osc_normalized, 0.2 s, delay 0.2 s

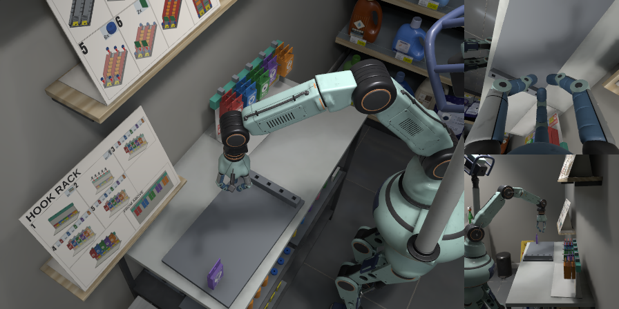R 476 331 1056, 0 0 -100, 100 -8 0, 19, tips 0 -17 146, 15 9 147, -15 9 147. Base. Camera 97 997 2184, 31 -53 -79, -87 -50 0

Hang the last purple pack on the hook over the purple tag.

[-0.096, 0.318, -0.037, 0.005, 0.000, 0.010, 0.73, 0.000, 0.000, 0.000, 0.000, 0.000, 0.000, 0.000, 0.000, 0.000, 0.000, 0.000, 0.000]
